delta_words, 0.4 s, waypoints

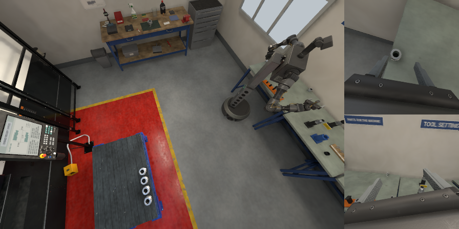R 1587 1131 626, 93 7 36, 37 -28 -89, 110. L 1707 1533 1723, 52 83 20, 37 -1 -93, 69. Base. Camera 2422, -1 92 40, 100 1 0

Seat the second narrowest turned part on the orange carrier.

R right 0 L left 6 down 1 away 17 tipaway 1 ccw 3 B500500500
